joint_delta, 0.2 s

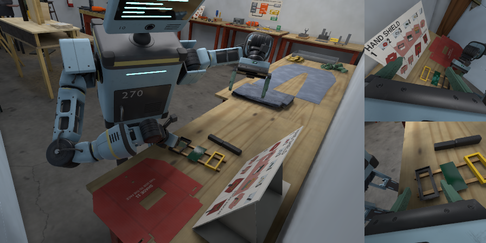R joints 68 21 -66 115 -98 70 -40, 298 81 888, -35 68 -64, 89 46 0, 76. L joints 161 86 -111 126 -67 62 -3, 436 294 1160, 49 -54 -68, -72 -70 3, 110. Torso joints 428. Base. Camera 991 -276 1468, -75 41 -52, 44 89 7

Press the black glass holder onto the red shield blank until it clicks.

R505490491494492506505500 L500500500500500500499500 B500500500
